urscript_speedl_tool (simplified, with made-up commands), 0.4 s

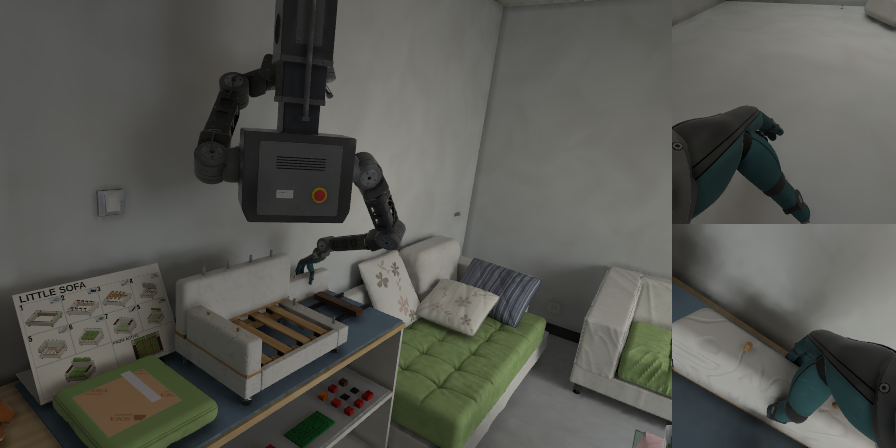R -76 769 1904, 0 100 -1, -77 1 64, 52, tips 15 14 124, 21 81 125, 4 81 125, -13 81 121. L -134 -47 1912, -68 54 49, -41 27 -87, 96, tips 15 12 123, 21 -106 124, 4 -106 125, -13 -107 122. Base. Camera 864, 2 25 97, 100 -9 0

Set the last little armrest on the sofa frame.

right: speedl(in_tool([-0.008, -0.028, -0.087, 0.00, 0.00, 0.19]), a=5)
right: rq_move(155)
right: set_thumb([-0.003, -0.027, 0.008])
right: set_index([0.001, 0.016, 0.004])
right: set_middle([0.000, 0.007, 0.002])
right: set_ring([0.000, 0.003, 0.002])
left: speedl(in_tool([0.000, 0.000, 0.000, 0.00, 0.00, 0.00]), a=5)
left: rq_move(0)
left: set_thumb([0.000, 0.000, 0.000])
left: set_index([0.000, 0.000, 0.000])
left: set_middle([0.000, 0.000, 0.000])
left: set_ring([0.000, 0.000, 0.000])
set_base([0.000, 0.000, 0.000])
